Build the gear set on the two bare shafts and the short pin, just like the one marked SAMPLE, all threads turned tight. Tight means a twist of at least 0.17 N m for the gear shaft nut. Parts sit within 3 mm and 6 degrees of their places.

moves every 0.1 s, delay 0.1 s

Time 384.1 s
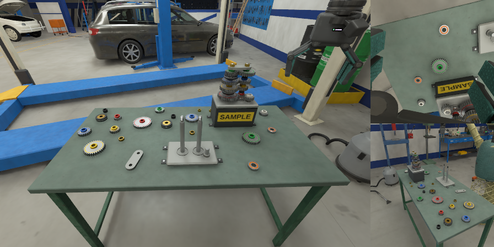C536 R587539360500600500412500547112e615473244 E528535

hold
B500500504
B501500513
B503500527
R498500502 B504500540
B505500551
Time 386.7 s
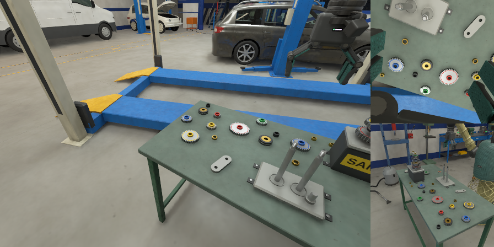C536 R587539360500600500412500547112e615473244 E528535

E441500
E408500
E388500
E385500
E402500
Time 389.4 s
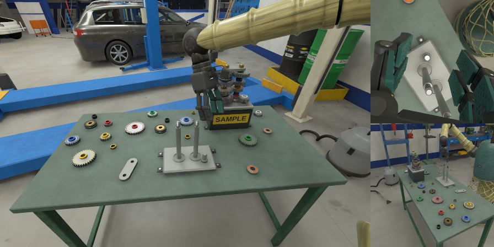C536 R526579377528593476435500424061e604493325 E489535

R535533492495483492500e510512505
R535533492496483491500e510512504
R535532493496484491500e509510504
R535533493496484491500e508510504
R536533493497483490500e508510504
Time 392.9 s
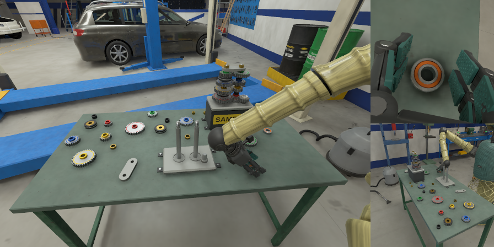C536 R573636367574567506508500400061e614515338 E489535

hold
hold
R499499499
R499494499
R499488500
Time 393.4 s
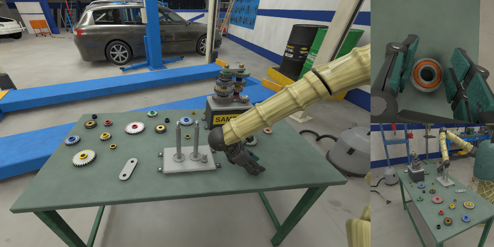C536 R573636367574567506508500400045e614515338 E489535

R497479500500498500500e503489490
R493472501500495500500e502485487
R486471501500491499500e497483489
R479474501500488499500e491483492
R472474502500484500500e488482493
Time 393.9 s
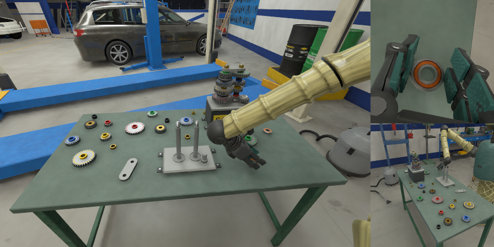C536 R570625368573567512515500401045e614509333 E489535

R468472503500481500500e488480491
R465469503500479500500e488479490
R465469503500479500500e491481488
R465469503500479500500e493481486
R465470503500478500500e496483486
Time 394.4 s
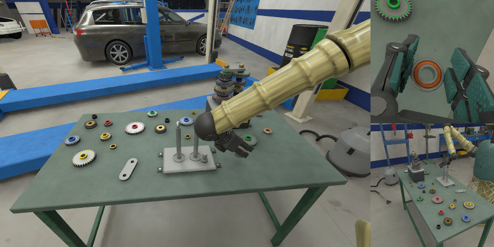C536 R553610369565567536548500413045e608498328 E489535

R465469503500478500500e499485485
R464469502500478501500e501487484
R464470502500479501500e503488485
R464470503500478500500e504490486
R464472503500478500500e505493488
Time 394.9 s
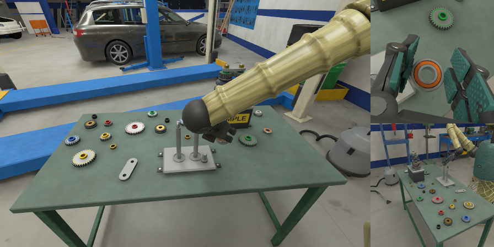C536 R533593371546567559579500439045e607490320 E489535

R463473503500478501500e506495489
R460476503500478501500e504497493
R458480503500478501500e503500497
R457484503500478501500e501502501
R458487503500478501500e500503504
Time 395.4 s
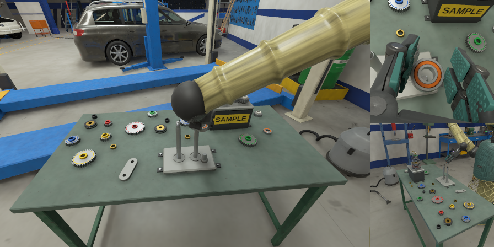C536 R513580372519567572597499475045e607487316 E489535

R464492502500481501500e499503505
R470496502500485501500e498504506
R479499502500490501500e498504506
R487500501500494501500e499503504
R494500500e501502502
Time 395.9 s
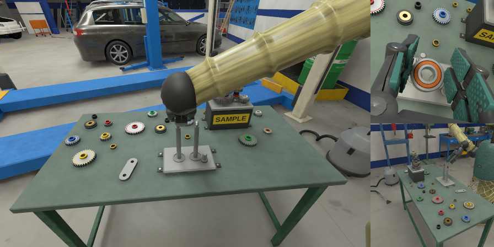C536 R495576373497567574600500505045e605488318 E489535

R498500500500499500500
hold
hold
R500501506
R499502512
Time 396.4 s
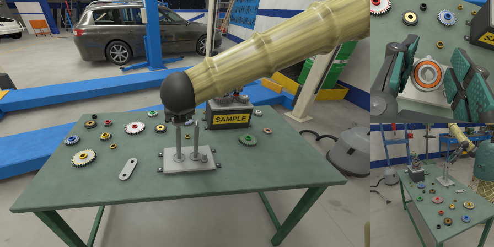C536 R493576373494567574600500508045e605488319 E489535

R498504518
R497506521e497508511
R498510517
R499516510
R499517503
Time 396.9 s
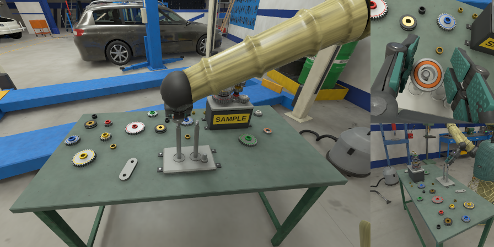C536 R493579382495567574600500507045e604491323 E489535

R499518500
R500522499e496510513
R500528500e495513517
R500536500e491515520
R500542500e488518523
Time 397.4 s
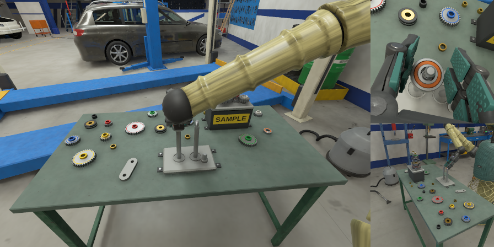C536 R492591383494567574600500508045e601495330 E489535

R500546500e486521525
R500545500e486522525
R500545500e486524525
R500545500e486526525
R500539500e489524521
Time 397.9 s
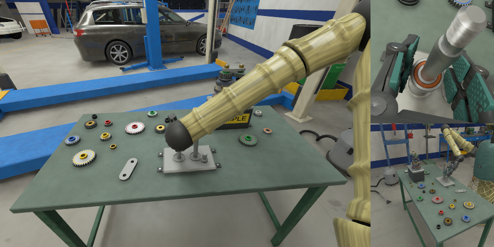C536 R493615383495567574600500507045e593507343 E489535

R500532500e491521517
R500522500
R500514500
R500506499
hold
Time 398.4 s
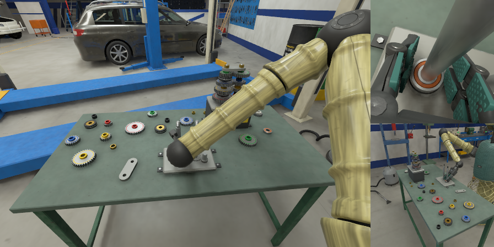C536 R492630383494567574600500508045e588516351 E489535

hold
R500500500500500500500
hold
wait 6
R500500500500500500513
hold
